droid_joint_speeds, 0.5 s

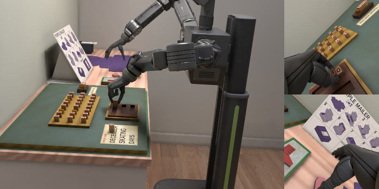R joints -15 133 -7 121 78 -22 59, 475 -352 918, 0 0 -100, 100 0 0, 81, tips 13 -10 103, 18 89 104, 3 90 105, -11 90 102, -24 88 86. L joints 112 67 -124 138 47 -65 83, 435 219 857, 0 0 -100, -100 0 0, 6, tips 13 -27 104, 13 -52 105, 6 -38 52, -9 -35 47, -18 -35 43. Torso joints 616. Base. Camera 359 1654 1343, -2 -95 -30, -100 0 6

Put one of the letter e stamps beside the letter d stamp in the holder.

[0.00, 0.00, 0.00, 0.00, 0.00, 0.00, 0.00, 0.00, 0.000, 0.000, 0.000, 0.000, 0.000, 0.000, 0.000, 0.000, 0.000, 0.000, 0.000, 0.000, 0.000, 0.000, 0.000, -0.03, -0.02, -0.01, 0.01, -0.07, -0.02, 0.05, 1.00, 0.002, -0.001, -0.001, 0.000, 0.000, 0.000, 0.000, 0.000, 0.000, 0.000, 0.000, 0.000, 0.000, 0.000, 0.000, 0.000, 0.000, 0.000, 0.000]
